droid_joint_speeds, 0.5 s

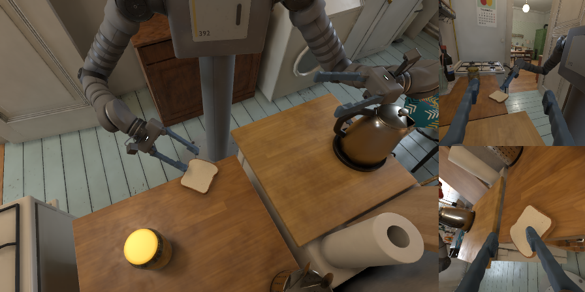R joints -3 43 -8 128 -120 65 -3, 442 -139 71, 41 78 -47, 42 -62 -67, 56. L joints 11 38 19 112 -88 113 -93, 398 252 275, 1 -100 -7, -99 -1 -10, 124. Camera 781 -80 700, -51 6 -86, 11 99 0

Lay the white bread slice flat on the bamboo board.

[-0.30, -0.18, 0.28, 0.05, 0.11, -0.05, 0.41, 0.55, 0.00, 0.00, 0.00, 0.00, 0.00, 0.00, 0.00, 0.00]
